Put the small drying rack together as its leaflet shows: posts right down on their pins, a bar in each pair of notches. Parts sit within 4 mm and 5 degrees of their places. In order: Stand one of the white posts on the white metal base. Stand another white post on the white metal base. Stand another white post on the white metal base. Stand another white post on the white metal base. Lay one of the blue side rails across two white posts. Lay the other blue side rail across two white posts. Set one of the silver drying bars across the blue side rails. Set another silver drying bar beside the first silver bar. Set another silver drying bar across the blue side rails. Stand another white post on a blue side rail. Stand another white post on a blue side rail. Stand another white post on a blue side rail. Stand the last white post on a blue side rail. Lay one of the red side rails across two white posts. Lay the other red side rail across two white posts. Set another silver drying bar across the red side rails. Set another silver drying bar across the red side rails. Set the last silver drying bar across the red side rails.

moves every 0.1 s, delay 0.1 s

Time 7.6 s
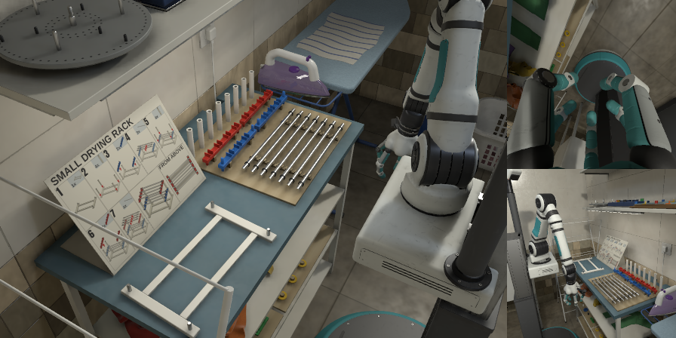C541 R599755535488599492568502427053t500458647i530491647m518525647r482525647l470491647e602599502

R479491504502482504500t500512500i494502500m496495500r504495500l506502500
R479491504502481503500t500511500i496501500l504501500
R480491504502481503500t500511500m498497500r502497500
R480491504502482504500t500508497i487504495m492489495r508489495l513504495
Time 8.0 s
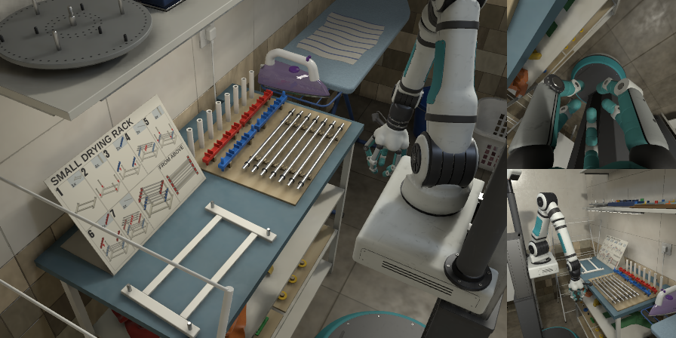C541 R589751538486599491586508450036t500472647i524492647m515520647r485520647l476492647e598597500

R480491504502482504500t500501500i499500500m499499500r501499500l501500500
R479491504502482504500t500501500
R479491504502482504500t500507498i493502496m496494496r504494496l507502496
R480491503502482504500t500517491i478507486m487481486r513481486l522507486
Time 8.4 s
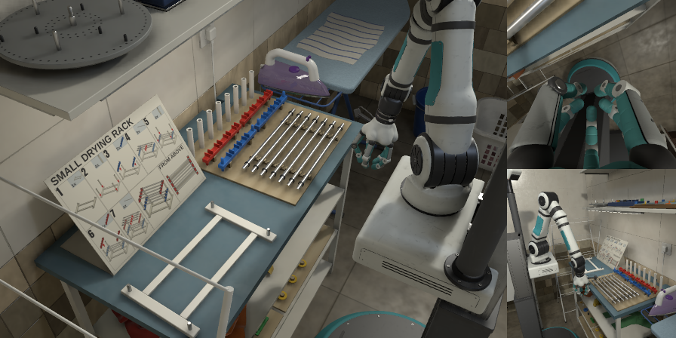C541 R580747540483598490596514476028t500476646i520493646m512517646r488517646l480493646e594596498

R480491503503482504500t500500501i503499501m502502501r498502501l497499501
R479491503503482504500i510497505l490497505
R479491504503482504500
R480492504503482504500
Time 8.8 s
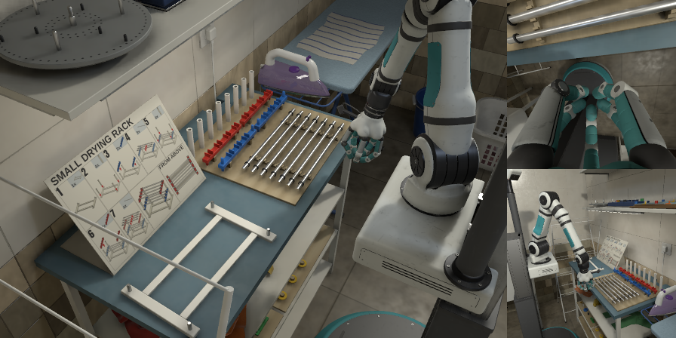C541 R571744541481598489598519504028t500477646i520493646m513517646r487517646l479493646e591595496

R480492503503482504500
R480492503504483504500
R479492503504483504500m500501500r500501500
R479492503504482504500
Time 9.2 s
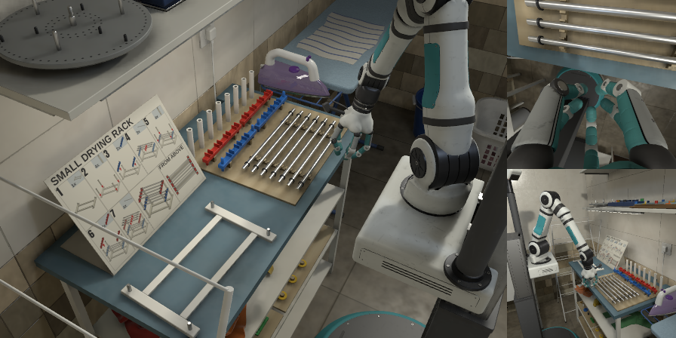C541 R562740543479597489592524531031t500476647i523493647m514519647r486519647l477493647e588595494

R480492503504482504500
R480492503504482504500
R480493502504482504500
R479493502504482504500
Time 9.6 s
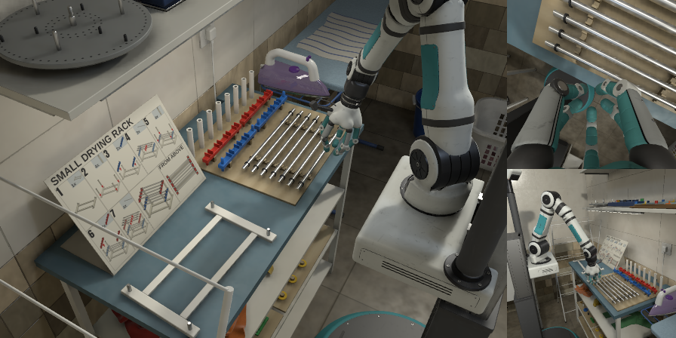C541 R552737544477597489578526557032t500476647i523493647m514519647r486519647l477493647e585595493

R479493503505483504500
R480493502505483504500
R480493502505482504500
R480493502506482504500
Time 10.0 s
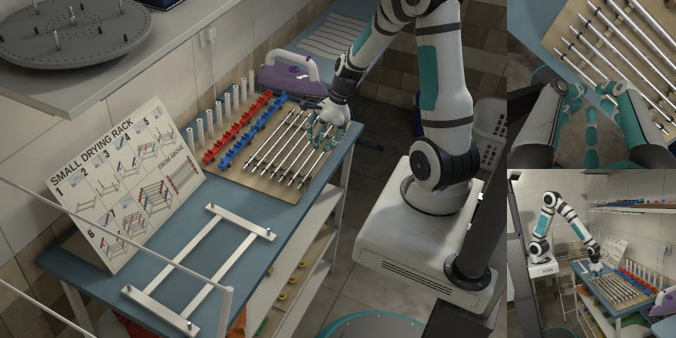C541 R543734546475596489558524578032t500476647i523493647m514519647r486519647l477493647e583595493

R479494502506483503500
R479493502506483503500
R480493502505482504500
R480493502505483504500
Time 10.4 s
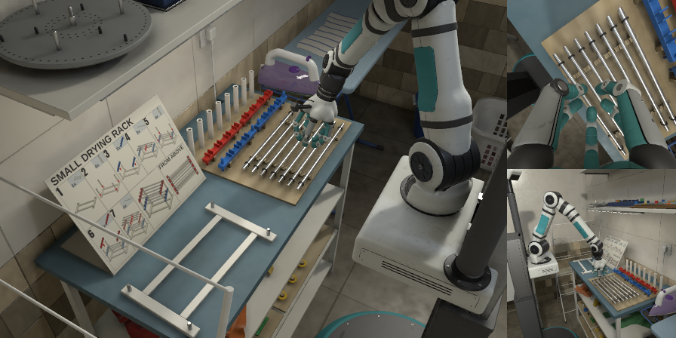C541 R533732547473596490534519592032t500476647i523493647m514519647r486519647l477493647e580595492

R480494502506483503500
R480494502506483503500
R480493502506483503500
R480493502506482503500
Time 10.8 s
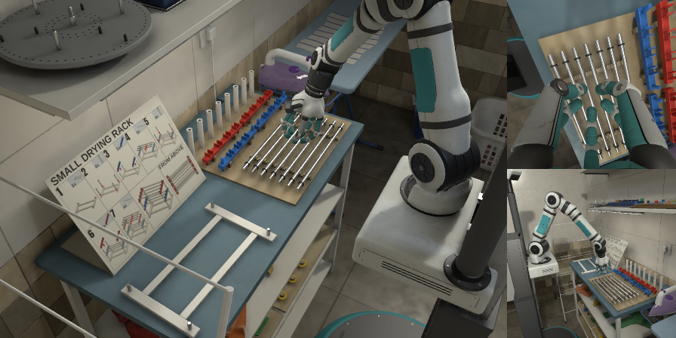C541 R524729548471595492508511599032t500476647i523493647m514519647r486519647l477493647e577596492

R480493502506482503500
R480493502506483504500
R479493502507483504500
R480493502507483503500
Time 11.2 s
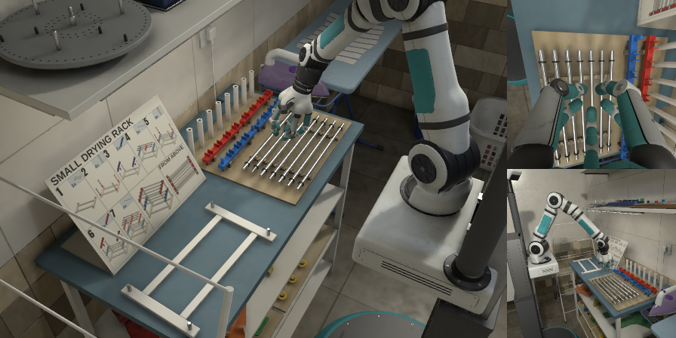C541 R514726549469595493481501598032t500476647i523493647m514519647r486519647l477493647e574597492

R480493502507483503500
R480493502507483503500
R480493502507483503500
R480493502507483502500
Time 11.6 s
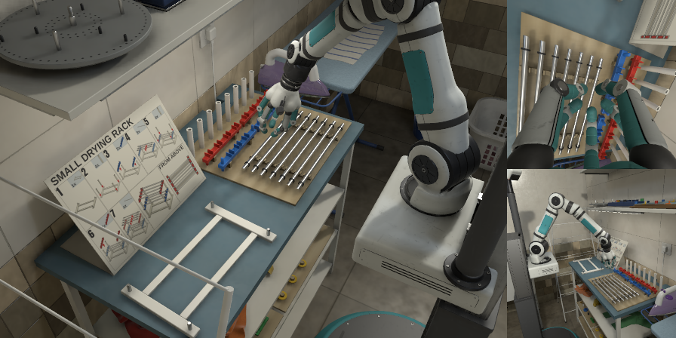C541 R505724550467594494456490589032t500476647i523493647m514519647r486519647l477493647e571598492

R480493503507483502500
R480494502507483503500
R479494502507483503500
R479493502507483502500
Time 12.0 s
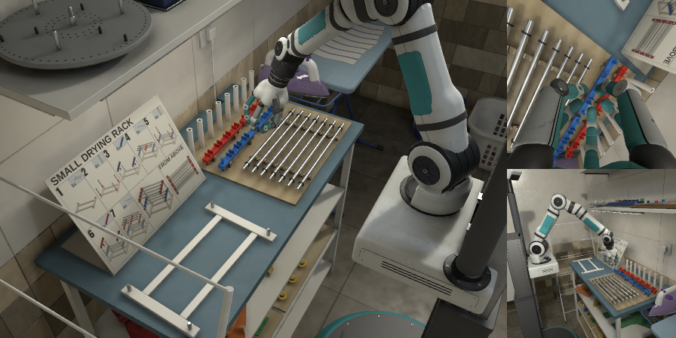C541 R495721552465594495435479573032t500476647i523493647m514519647r486519647l477493647e568599492

R480493502507483502500
R480493502507483503500
R480493503507483503500
R480493503508483502500
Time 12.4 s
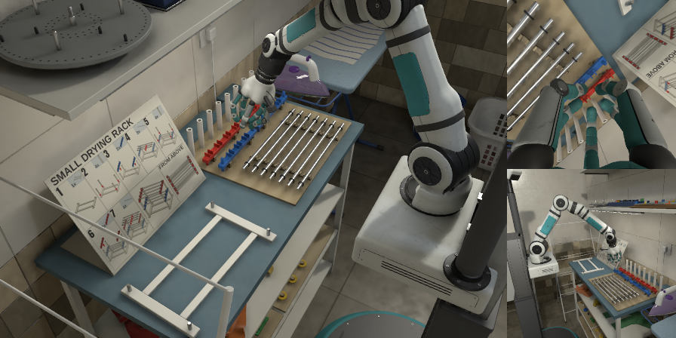C541 R486718553463593496419470551032t500476647i523493647m514519647r486519647l477493647e564601493

R480494502508483502500
R480493502508483502500
R480493502508483502500
R481494502507484502500
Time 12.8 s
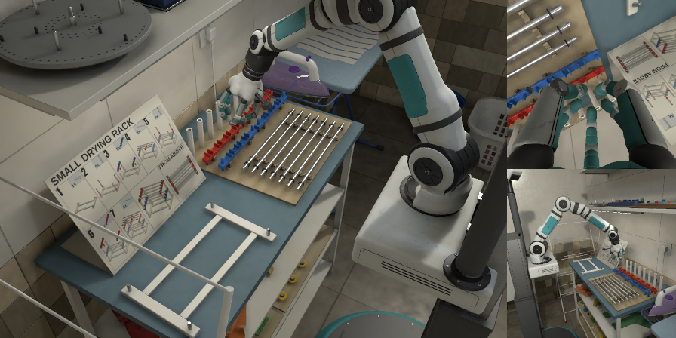C541 R476716554462593497410464524032t500476647i523493647m514519647r486519647l477493647e560603494

R489496502504491502500
R498498500502497501500
R502499499
hold
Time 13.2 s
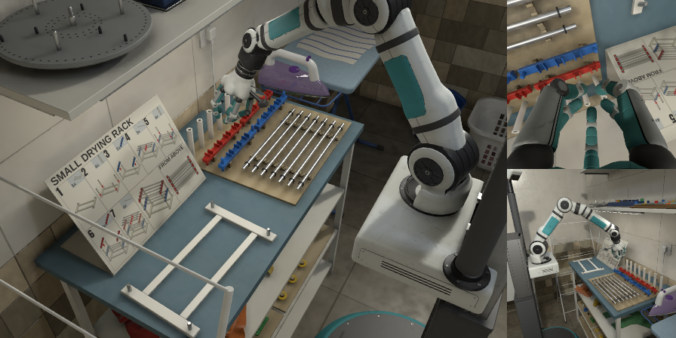C541 R473715554461592498409462514032t500476647i523493647m514519647r486519647l477493647e559604494

hold
hold
hold
R502499500
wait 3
R492497501503493501500
R483495502507486502500
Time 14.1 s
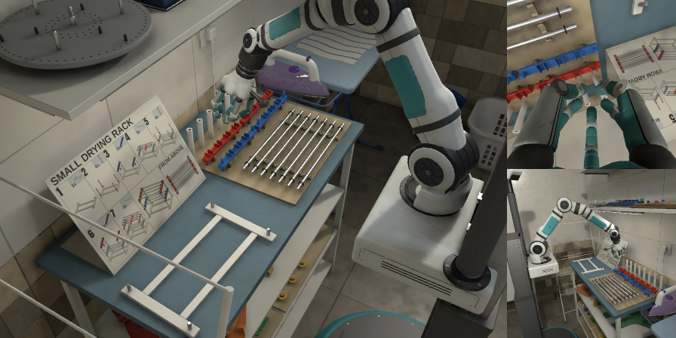C541 R473715555461592498409461513032t500476647i523493647m514519647r486519647l477493647e559604494

R479495502508483502500
R479495502508483501500
R480496503508483501500
R480496502509483502500
